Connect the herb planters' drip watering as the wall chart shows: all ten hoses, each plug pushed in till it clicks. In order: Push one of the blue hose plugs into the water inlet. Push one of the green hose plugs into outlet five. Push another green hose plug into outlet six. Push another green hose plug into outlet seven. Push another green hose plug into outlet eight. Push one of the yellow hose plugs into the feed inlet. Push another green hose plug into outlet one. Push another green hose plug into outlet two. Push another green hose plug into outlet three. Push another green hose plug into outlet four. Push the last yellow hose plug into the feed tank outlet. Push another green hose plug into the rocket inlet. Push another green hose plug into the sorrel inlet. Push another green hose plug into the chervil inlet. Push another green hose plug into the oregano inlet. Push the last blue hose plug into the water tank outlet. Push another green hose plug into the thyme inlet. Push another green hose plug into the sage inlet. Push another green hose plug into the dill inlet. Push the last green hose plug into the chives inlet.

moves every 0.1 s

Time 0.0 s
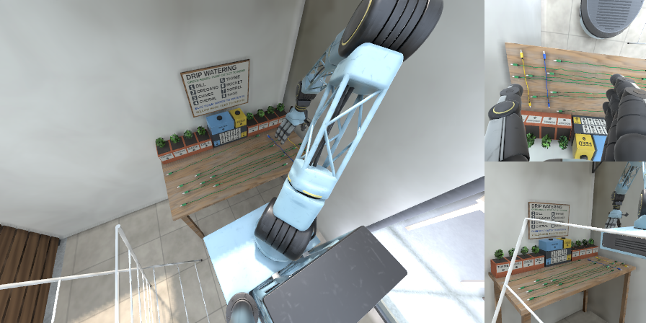C554 R576677429500600500411500454152t500408676i530590678m500590678r470590678e567528345 E472554

hold
R499500500
B500500499
B500500498
R499500500 B500500497
R498499500 B500500496
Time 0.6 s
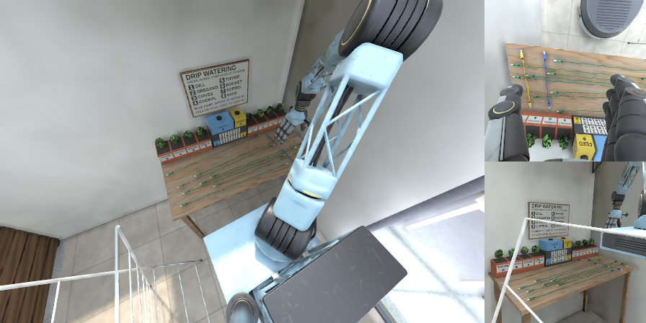C554 R575677429501600500411500454152t500408676i530590678m500590678r470590678e566528346 E472554

R497499501500499500500 B500500496
R496500501 B500500495
R495500501500499500500 B500500494
R495500501500499500500 B500500492
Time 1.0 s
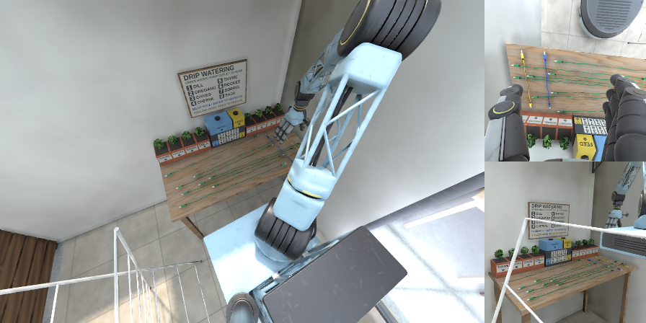C554 R574677429501600500412500453152t500408676i530590678m500590678r470590678e566528346 E472554

R493500501 B500500492
R492500502500499500500 B500500491
R490500502500498500500 B500500491
R490499502500498500500 B500500490
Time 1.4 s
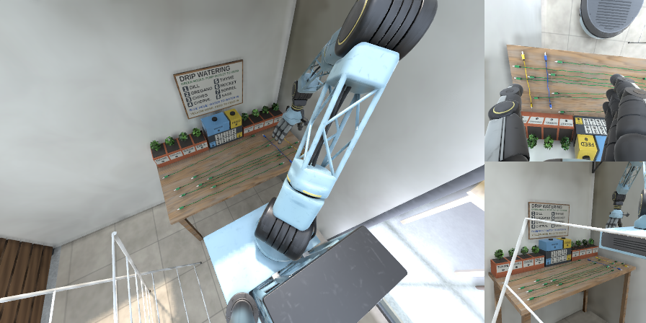C554 R571677430501600500413500451152t500408676i530590678m500590678r470590678e565528346 E472554

R489500502500498500500 B500500489
R489500502500498500500 B500500488
R488500502500498500500 B500500487
R486499502500498500500 B500500486
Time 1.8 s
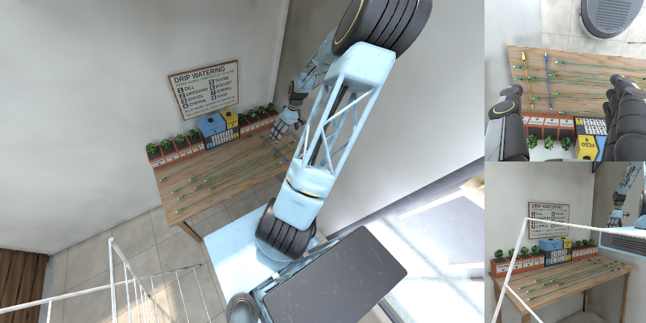C554 R566677431501600500414500449152t500408676i530590678m500590678r470590678e563528347 E472554

R485499502500497500500 B500500486
R485500502500497500500 B500500485
R484500503500497500500 B500500484
R483500503500497500500 B500500483
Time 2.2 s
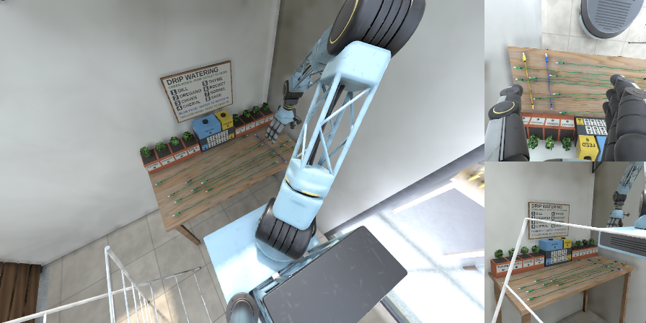C554 R560677432501600500416501445152t500408676i530590678m500590678r470590678e561528348 E472554

R482500502500497500500 B500500483
R481500501500497500500 B500500482
R480500502500497500500 B500500482
R479500502500496500500 B500500481
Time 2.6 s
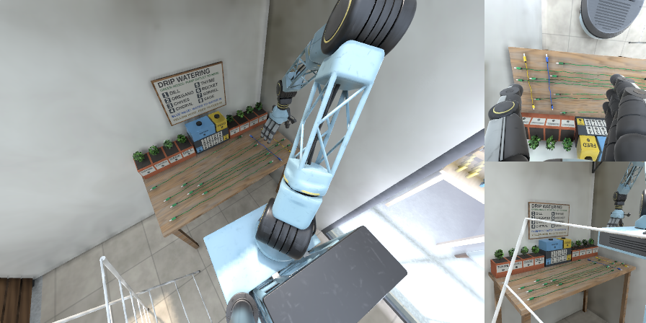C554 R552677433501600500419501442152t500408676i530590678m500590678r470590678e558527349 E472554

R478500501500496501500 B500500480
R478500501500496501500 B500500479
R477500501500496500500 B500500479
R476500501500496500500 B500500479
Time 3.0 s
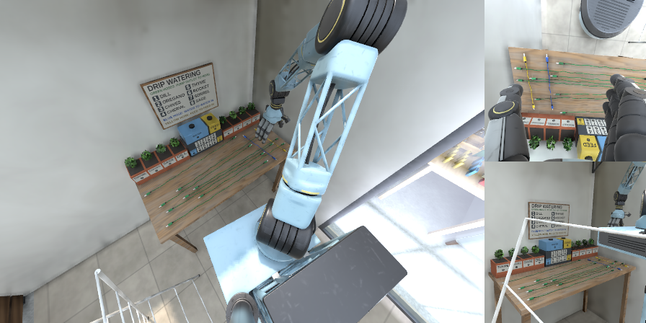C554 R543677434501600500422500437152t500408676i530590678m500590678r470590678e554528351 E472554

R475500500500496500500 B500500478
R476500499500496500500 B500500478
R475500499500496500500 B500500477
R473499499500495500500 B500500477
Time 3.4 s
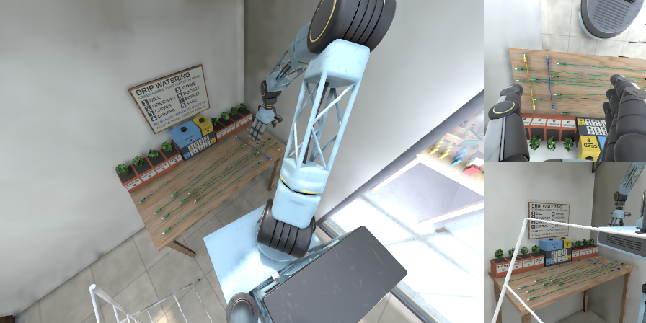C554 R533677434501600500426500433152t500408676i530590678m500590678r470590678e550527352 E472554

R473499499500495500500 B500500476
R473500498500495500500 B500500476
R473500498500496500500 B500500475
R472500497500496501500 B500500475
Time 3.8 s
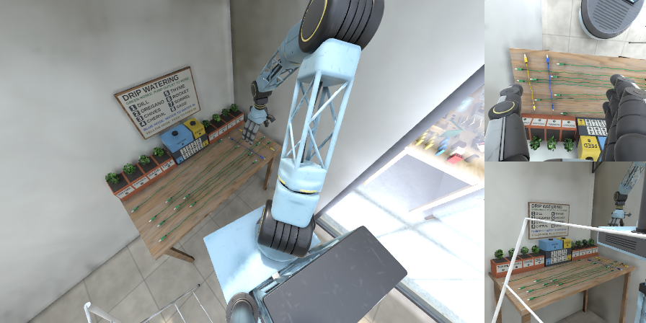C554 R522677433501600500431501428152t500408676i530590678m500590678r470590678e546527353 E472554

R472500497500495501500 B500500475
R471500496500495500500 B500500474
R470500496500495500500 B500500474
R470500495500495500500 B500500474
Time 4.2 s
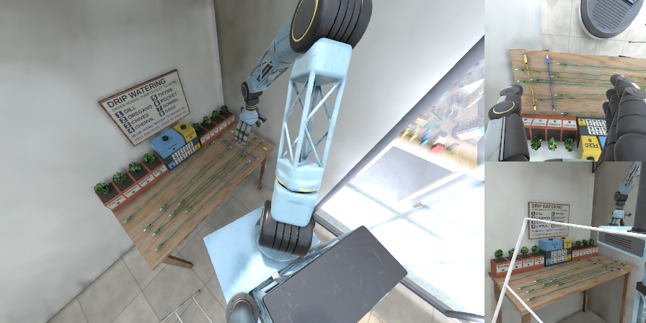C554 R510677432501600500436500423152t500408676i530590678m500590678r470590678e542528354 E472554

R471500494500494500500 B500500474
R471499494500495500500 B500500473
R470499493500495500500 B500500473
R470500492500495500500 B500500473
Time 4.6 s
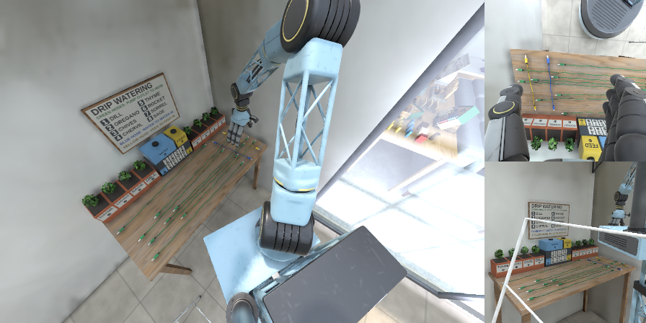C554 R498677429501600500442501419152t500408676i530590678m500590678r470590678e536528355 E472554

R470500492500494500500 B500500473
R469500491500494501500 B500500473
R470500491500495501500 B500500473
R470500490500495500500 B500500473
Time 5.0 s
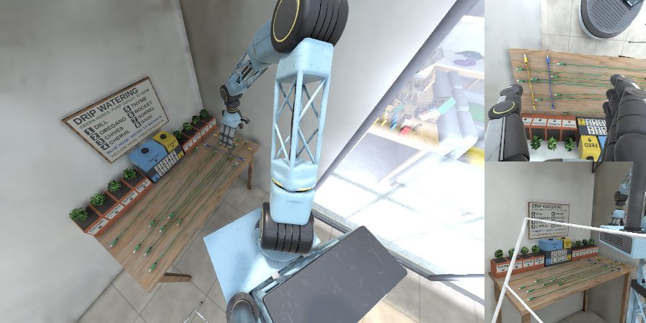C554 R485677426500600500448500414152t500408676i530590678m500590678r470590678e531528355 E472554

R470500489500495500500 B500500473
R470500489500494500500 B500500473
R471500488500494500500 B500500473
R471500488500495500500 B500500474
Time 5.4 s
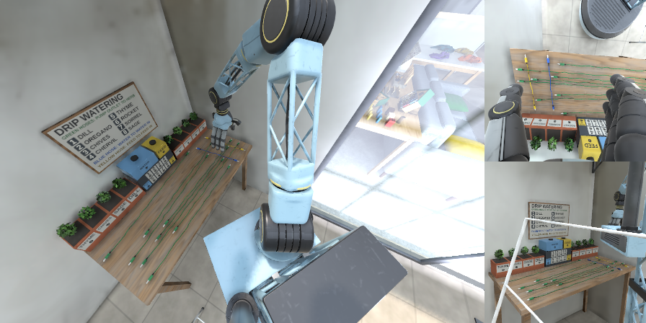C554 R473677422501600500456501410152t500408676i530590678m500590678r470590678e526528356 E472554

R471500487500495500500 B500500474
R472500487500495500500 B500500474
R473500486500495501500 B500500473
R473500486499495501500 B500500474
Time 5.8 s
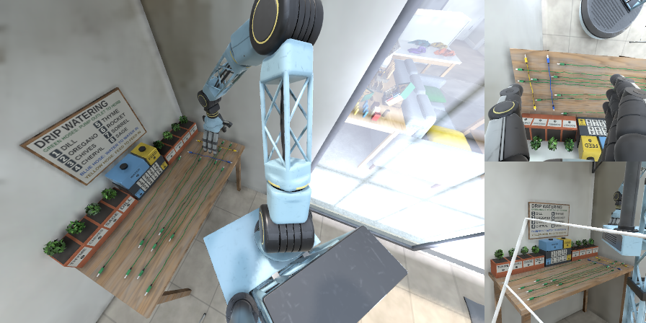C554 R462677416501600501462501408152t500408676i530590678m500590678r470590678e520528356 E472554

R473499485499494500500 B500500474
R473500485500494500500 B500500475
R474500484500495500500 B500500475
R475500484500495500500 B500500475
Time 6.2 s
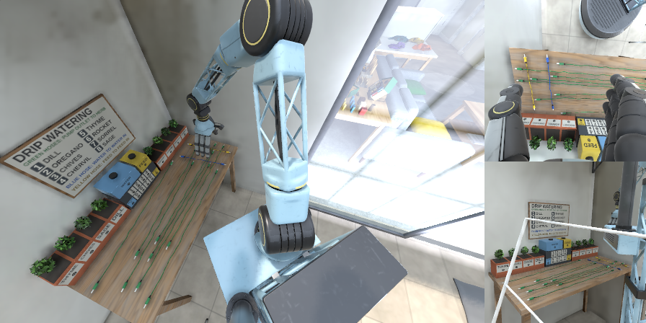C554 R450677410501600500469500405152t500408676i530590678m500590678r470590678e515529356 E472554

R476500484500495500500 B500500475
R476500484500495500500 B500500476
R476499483500495500500 B500500476
R477499483500495500500 B500500477
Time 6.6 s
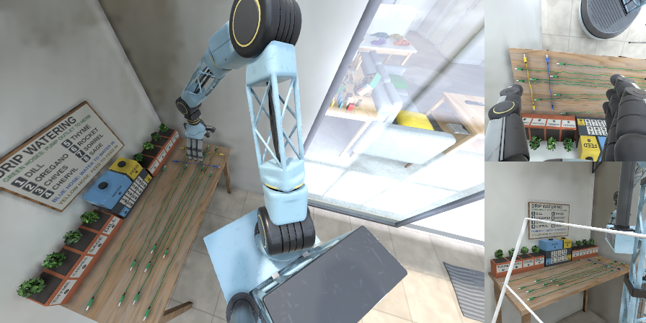C554 R440677404501600500476501403152t500408676i530590678m500590678r470590678e510529355 E472554

R478500483500495501500 B500500477
R478500484500495501500 B500500478
R479500484500496500500 B500500478
R480500483500496500500 B500500479
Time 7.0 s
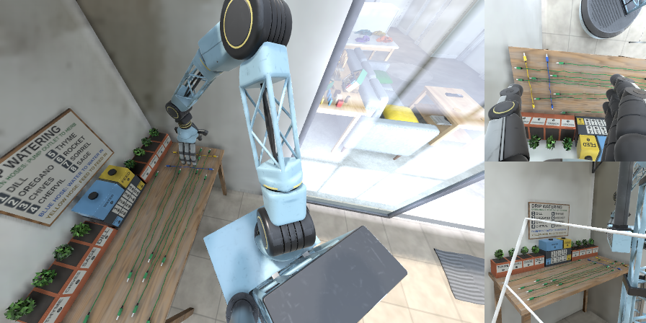C554 R431677397501600501483501401152t500408676i530590678m500590678r470590678e505529354 E472554

R481500483500496500500 B500500479
R482499484500495500500 B500500480
R482499484500495500500 B500500480
R482500483500496500500 B500500481
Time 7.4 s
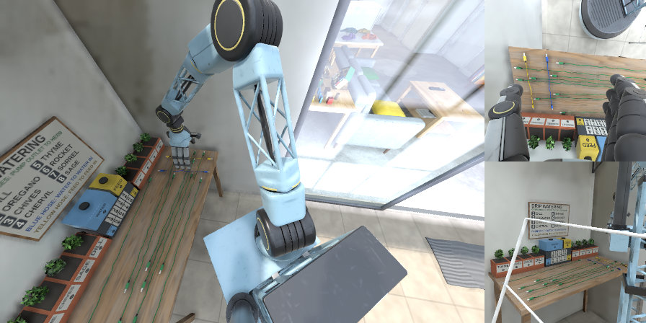C554 R423677390501600501490501401152t500408676i530590678m500590678r470590678e501530353 E472554

R483500483500496500500 B500500482
R484500484499496500500 B500500483
R485500485499497500500 B500500483
R486500486500497500500 B500500483
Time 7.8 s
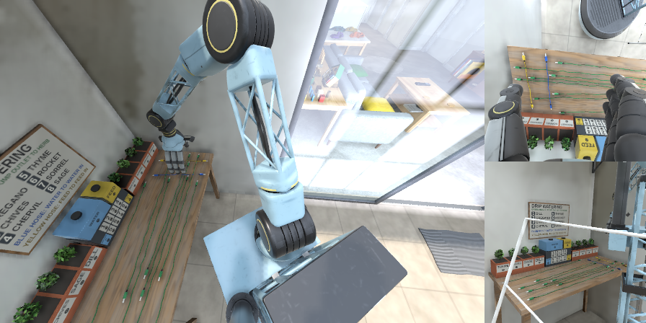C554 R417677384501600500495500400152t500408676i530590678m500590678r470590678e497530352 E472554

R487500486500497501500 B500500484
R487500485500496501500 B500500485
R488500486500496500500 B500500486
R488500486500497500500 B500500487
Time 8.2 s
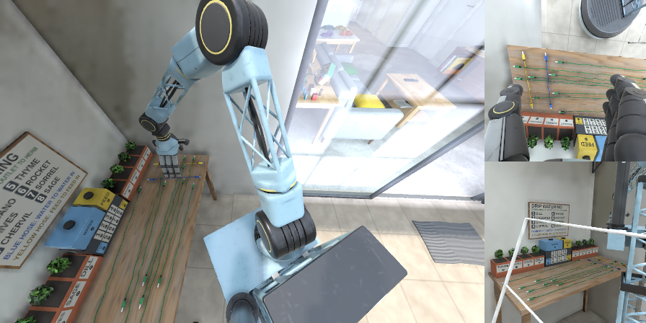C554 R411677378500600500500500400152t500408676i530590678m500590678r470590678e493531351 E472554

R489500487500497500500 B500500488
R490500487500497500500 B500500489
R491500489500498500500 B500500489
R492500489500498500500 B500500490
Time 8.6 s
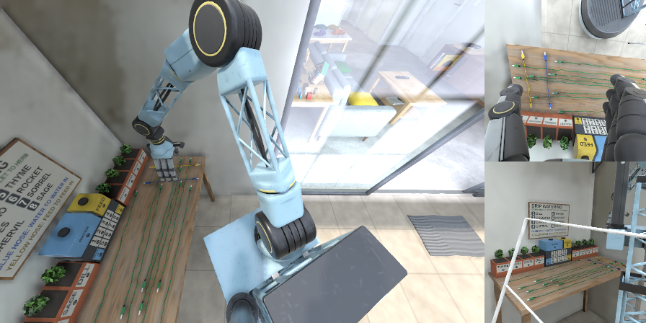C554 R407677373501600501503501400152t500408676i530590678m500590678r470590678e491531350 E472554

R493500490500498500500 B500500491
R493499491500498500500 B500500492
R494499492500498500500 B500500492
R494500492 B500500493
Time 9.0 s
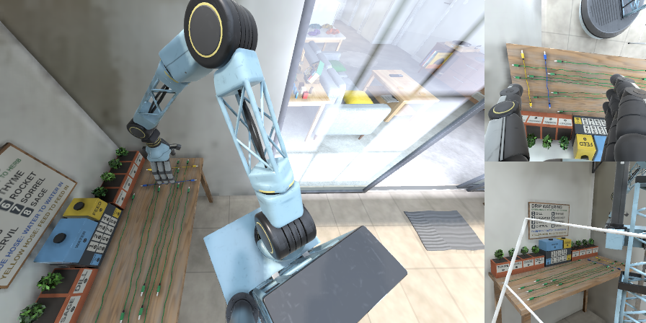C554 R404677369501600501506501400152t500408676i530590678m500590678r470590678e489531349 E472554

R495500493500499500500 B500500494
R495500493500498500500 B500500495
R496500494 B500500496
R497500495 B500500497
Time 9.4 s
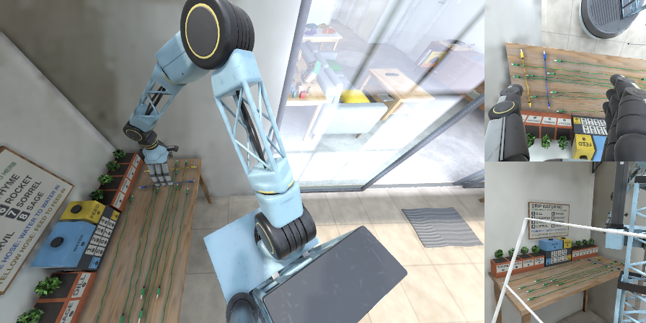C554 R402677366501600501509501400152t500408676i530590678m500590678r470590678e487531348 E472554

R498500496 B500500498
R498500496500499500500
R500500499
R503499503500500500500
